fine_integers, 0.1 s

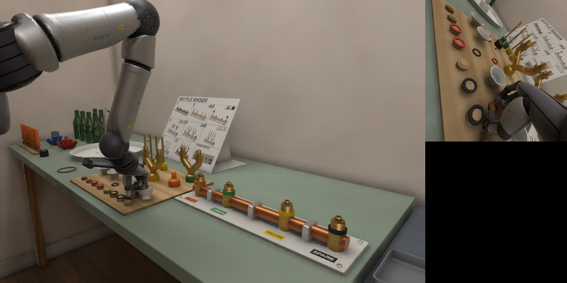R 372 -136 -2, 0 0 -100, 97 25 0, 10, tips 14 23 91, 15 54 92, 6 37 56, -8 35 50. Base. Camera -184 -717 318, 85 49 -20, 50 -87 -1
37172,-13573,-175,19182,24876,-43,1041,1433,2255,9080,1497,5441,9170,560,3669,5646,-844,3483,5021,0,0,0

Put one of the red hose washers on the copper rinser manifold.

37160,-13563,741,19183,24873,-44,0,1438,2442,8984,1548,5079,9061,558,3668,5666,-842,3435,5053,-27,-11,1
